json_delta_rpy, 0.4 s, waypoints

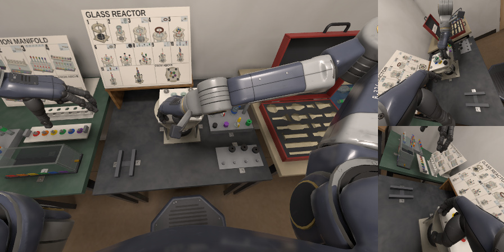R 389 30 188, 5 5 -100, 64 77 7, 46, tips 15 15 124, 24 76 125, 6 77 125, -10 41 66, -21 39 60. L 369 296 293, 0 0 -100, -44 90 0, 96, tips 15 11 123, 24 -105 124, 6 -105 125, -10 -40 66, -22 -39 59. Base. Camera 103 -4 618, 53 -5 -84, -8 -100 0

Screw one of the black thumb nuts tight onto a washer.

{"right": {"position": {"x": 32.3, "y": 23.0, "z": 10.0}, "rotation": {"roll": -1.5, "pitch": 1.0, "yaw": 20.4}, "grip": 0.33, "thumb": {"thumb_x": 0.6, "thumb_y": 13.1, "thumb_z": -1.7}, "index": {"index_x": -1.1, "index_y": -5.9, "index_z": -0.6}, "middle": {"middle_x": 0.0, "middle_y": -6.9, "middle_z": -1.7}, "ring": {"ring_x": 0.0, "ring_y": 0.0, "ring_z": -1.0}, "little": {"little_x": 0.0, "little_y": 0.5, "little_z": -1.5}}, "left": {"position": {"x": -0.5, "y": 0.1, "z": 0.3}, "thumb": {"thumb_x": -0.4, "thumb_y": 0.0, "thumb_z": 0.1}, "index": {"index_x": -0.1, "index_y": -0.2, "index_z": 0.5}, "middle": {"middle_x": 0.4, "middle_y": 0.0, "middle_z": 0.0}, "ring": {"ring_x": -0.2, "ring_y": -0.2, "ring_z": -0.6}, "little": {"little_x": 0.4, "little_y": 0.2, "little_z": 0.0}}, "base": {"forward": 0.2, "left": 0.0, "turn_left": 0.0}}
